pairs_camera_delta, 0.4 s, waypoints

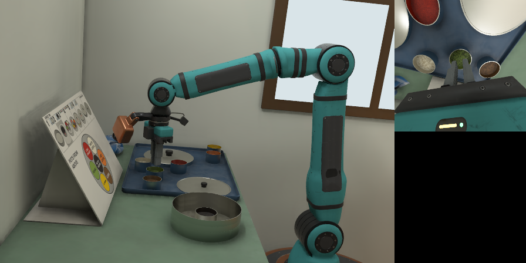R -134 94 1424, -10 97 24, 56 25 -79, 14. Camera 511, 10 -97 -24

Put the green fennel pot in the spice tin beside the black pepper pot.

position x=-2 y=+24 z=+4 rotation rx=-0.3 ry=+0.0 rz=+0.2
